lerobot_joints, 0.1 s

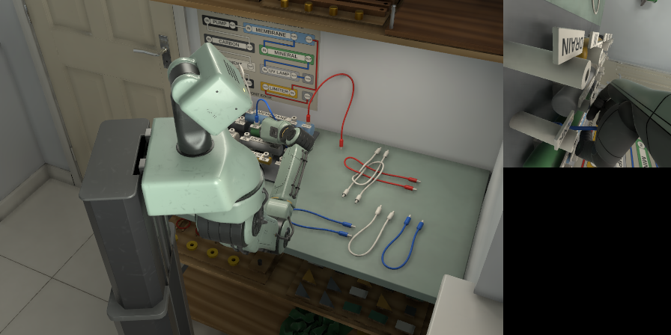R joints -70 33 76 46 -55 -120, 232 778 85, 31 83 -46, -94 35 0, 7, tips 22 37 128, 24 75 130, 8 53 89, -13 49 79. Torso joints 565. Base. Camera 136 -785 1249, -1 76 -65, 100 -3 -4
{"j1.pos": -70.2, "j2.pos": 32.6, "j3.pos": 75.6, "j4.pos": 46.0, "j5.pos": -55.3, "j6.pos": -120.2, "grip.pos": 6, "thumb_x.pos": 22.4, "thumb_y.pos": 37.5, "thumb_z.pos": 128.3, "index_x.pos": 23.9, "index_y.pos": 75.3, "index_z.pos": 130.3, "middle_x.pos": 8.1, "middle_y.pos": 52.7, "middle_z.pos": 89.4, "ring_x.pos": -13.4, "ring_y.pos": 48.7, "ring_z.pos": 79.3, "t1.pos": 564.7, "forward.pos": 0.0, "left.pos": 0.0, "turn_left.pos": 0.0}

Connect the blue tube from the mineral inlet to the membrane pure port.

{"j1.pos": -70.2, "j2.pos": 32.5, "j3.pos": 75.6, "j4.pos": 46.1, "j5.pos": -55.2, "j6.pos": -120.3, "grip.pos": 7, "thumb_x.pos": 22.3, "thumb_y.pos": 37.4, "thumb_z.pos": 128.3, "index_x.pos": 23.9, "index_y.pos": 75.2, "index_z.pos": 130.3, "middle_x.pos": 8.0, "middle_y.pos": 52.3, "middle_z.pos": 88.8, "ring_x.pos": -13.4, "ring_y.pos": 48.3, "ring_z.pos": 79.0, "t1.pos": 564.6, "forward.pos": 0.1, "left.pos": 0.0, "turn_left.pos": 0.0}
